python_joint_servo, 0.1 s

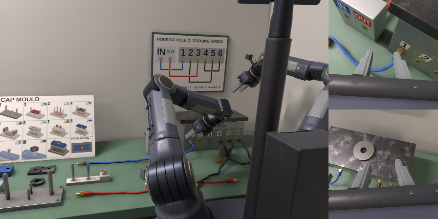R joints 48 25 64 74 145 -54 -11, 609 -303 315, 66 22 -71, 32 -95 1, 44. L joints -18 61 42 84 84 -89 114, 548 -45 113, 62 35 -70, 49 -87 1, 38. Torso joints 528. Base. Camera -525 389 526, 93 -26 -25, -26 -97 4
right.servo_j([0.840, 0.428, 1.120, 1.297, 2.539, -0.942, -0.190])
right.gripper.move(0.044)
left.servo_j([-0.323, 1.066, 0.730, 1.470, 1.472, -1.548, 1.997])
left.gripper.move(0.038)
torso.move(0.528)
base.move(0.000, 0.000, 0.000)

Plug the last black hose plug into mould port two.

right.servo_j([0.868, 0.484, 1.222, 1.388, 2.528, -0.932, -0.254])
left.servo_j([-0.231, 0.999, 0.721, 1.555, 1.494, -1.558, 2.056])
left.gripper.move(0.041)
